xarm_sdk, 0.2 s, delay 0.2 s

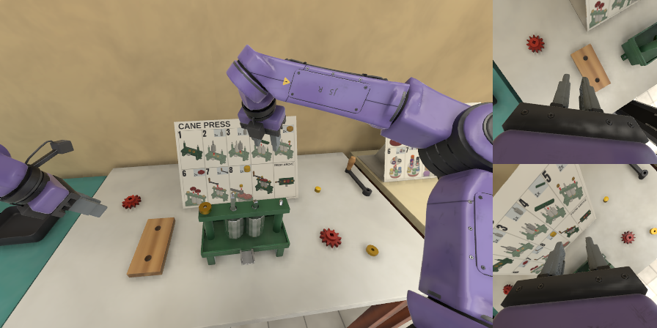R 536 -226 274, 31 -33 -89, -73 -69 0, 41. L 534 213 182, 27 -37 -89, -80 -60 1, 22. Base. Camera 132 -28 539, 75 -26 -60, -33 -95 0
right.set_servo_cartesian([536.0, -226.1, 274.5, -179.9, -26.9, -46.6])
right.set_gripper_position(374)
left.set_servo_cartesian([534.3, 213.3, 181.6, 179.6, -27.2, -53.0])
left.set_gripper_position(196)
base.move(0.0, 0.0, 0.0)

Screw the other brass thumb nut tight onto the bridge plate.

right.set_servo_cartesian([535.9, -226.0, 274.5, -180.0, -26.9, -46.6])
left.set_servo_cartesian([534.3, 213.4, 181.6, 179.6, -27.2, -53.0])
base.move(-3.5, 0.0, -1.1)
